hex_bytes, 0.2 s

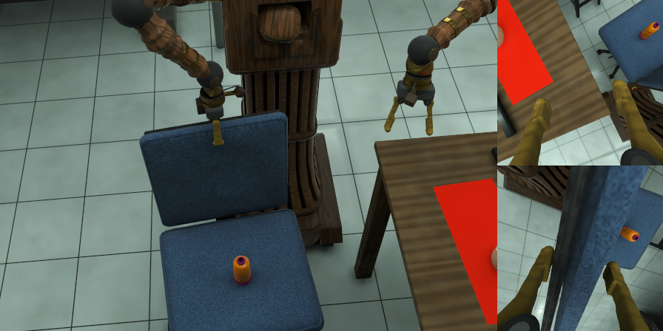R -143 1314 1075, 0 100 -7, 19 -7 -98, 73. L 370 1198 971, -6 92 -39, -99 -1 13, 90. Camera 2183, -3 81 58, 100 4 0

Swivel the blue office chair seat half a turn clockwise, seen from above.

96981F81E7D793A95E51C7EB7CF7FA8008008001A2
